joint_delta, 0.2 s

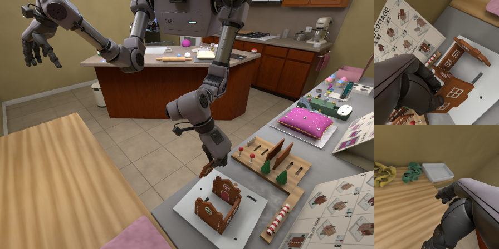R joints 43 -15 94 -54 -115 53, 550 -274 458, 9 2 -100, 23 -97 0, 96, tips 15 -12 123, 26 105 124, 5 106 125, -16 106 122, -40 102 103. L joints 12 -4 90 -35 -102 59, 436 323 171, -27 -9 -96, -32 -93 17, 2, tips 14 -37 124, 21 -54 126, 5 -54 125, -12 -42 56, -28 -39 51. Torso joints 681. Base. Camera 855 456 630, -71 -40 -57, -48 88 -1

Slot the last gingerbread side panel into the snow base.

R500500500501499500500 L577474308431543613498t506466484i498520490m500515491r500501500l500500500 B500500500
